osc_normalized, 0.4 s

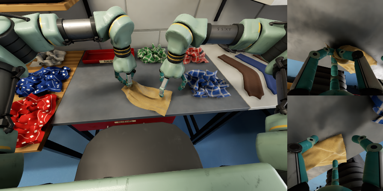R 438 -149 835, 0 0 -100, -94 -34 0, 98, tips 0 -57 147, 49 28 147, -49 29 147. L 468 38 848, 0 0 -100, 76 -65 0, 1, tips 0 9 143, 8 -4 144, -6 -6 143. Base. Head -5 51. Camera 101 -7 1207, 62 -5 -78, -8 -100 0

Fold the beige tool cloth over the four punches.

[0.000, 0.000, 0.000, 0.000, 0.000, 0.000, -0.37, 0.000, 0.000, 0.000, 0.000, 0.000, 0.000, 0.000, 0.000, 0.000, 0.002, -0.008, 0.029, 0.000, 0.000, 0.000, 0.70, 0.000, 0.000, 0.000, 0.000, 0.000, 0.000, 0.000, 0.000, 0.000, 0.000, 0.000, 0.000, 0.000, 0.000]
